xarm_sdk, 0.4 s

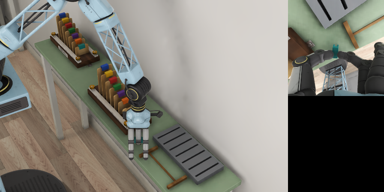R 545 -365 45, 0 0 -100, -51 -86 0, 9, tips 0 -19 159, 30 113 166, 0 13 160, -30 112 167. Base. Camera -61 -1420 1284, 40 66 -63, 86 -51 0
arm.set_servo_cartesian([544.9, -364.8, 44.6, -179.8, -0.2, -30.9])
arm.set_gripper_position(48)
arm.move_thumb(0.0, -18.7, 158.7)
arm.move_index(30.3, 112.9, 166.3)
arm.move_middle(0.0, 13.2, 160.4)
arm.move_ring(-30.3, 112.5, 166.6)
base.move(0.0, 0.0, 0.0)

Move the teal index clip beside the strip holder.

arm.set_servo_cartesian([529.7, -371.5, 22.9, -180.0, -0.2, -26.6])
arm.set_gripper_position(0)
arm.move_thumb(0.0, -8.2, 152.7)
arm.move_index(30.3, 111.4, 167.8)
arm.move_middle(0.0, -2.3, 151.4)
arm.move_ring(-30.3, 109.6, 168.7)
base.move(0.1, 0.0, 0.0)
